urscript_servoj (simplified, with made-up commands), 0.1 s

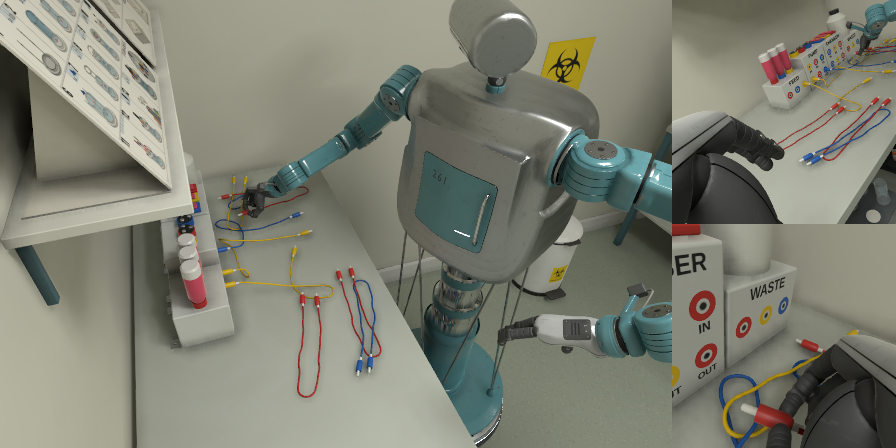R joints -19 41 10 107 -4 -72 124, 354 -563 51, 51 -8 -86, -17 -99 -1, 1, tips 17 35 106, 18 58 107, 6 44 63. L joints 85 103 -95 122 133 -53 -48, 292 327 251, -18 -34 -92, -64 75 -15, 96, tips 15 12 123, 21 -106 124, 4 -106 125. Torso joints 373. Base. Camera 920 491 978, -51 -58 -64, -75 66 0
right: servoj([-0.3362, 0.7169, 0.1686, 1.8658, -0.0690, -1.2501, 2.1663])
right: rq_move(251)
right: set_thumb([0.017, 0.035, 0.106])
right: set_index([0.018, 0.058, 0.107])
right: set_middle([0.006, 0.044, 0.063])
left: servoj([1.4886, 1.8050, -1.6644, 2.1252, 2.3257, -0.9284, -0.8313])
left: rq_move(0)
left: set_thumb([0.015, 0.012, 0.123])
left: set_index([0.021, -0.106, 0.124])
left: set_middle([0.004, -0.106, 0.125])
set_torso([0.373])
set_base([0.000, 0.000, 0.0000])

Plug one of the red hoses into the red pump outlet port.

right: servoj([-0.1089, 0.6420, 0.0141, 1.9071, -0.1401, -1.5196, 2.1753])
right: rq_move(254)
right: set_thumb([0.019, 0.044, 0.102])
right: set_index([0.020, 0.049, 0.103])
right: set_middle([0.006, 0.045, 0.063])
left: servoj([1.4890, 1.8053, -1.6637, 2.1248, 2.3266, -0.9296, -0.8312])
set_base([0.000, 0.000, -0.0001])
